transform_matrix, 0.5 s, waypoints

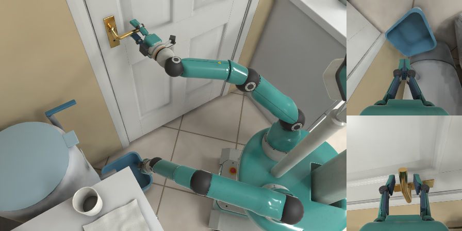R 774 -247 1021, 82 -57 3, 11 11 -99, 46. L 704 80 373, 45 -13 -88, -8 98 -18, 0. Camera 449 486 1769, 10 -47 -87, -97 -24 2
right matrix: -0.560 0.109 0.821 0.774 -0.814 0.112 -0.570 -0.247 -0.154 -0.988 0.026 1.021; gripper: 0.046
left matrix: -0.891 -0.078 0.448 0.704 -0.150 0.980 -0.128 0.080 -0.429 -0.181 -0.885 0.373; gripper: 0.000

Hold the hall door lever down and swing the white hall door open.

right matrix: -0.560 0.110 0.821 0.773 -0.814 0.113 -0.571 -0.247 -0.155 -0.988 0.026 1.020; gripper: 0.000
left matrix: -0.891 -0.078 0.448 0.704 -0.150 0.980 -0.128 0.080 -0.429 -0.181 -0.885 0.372
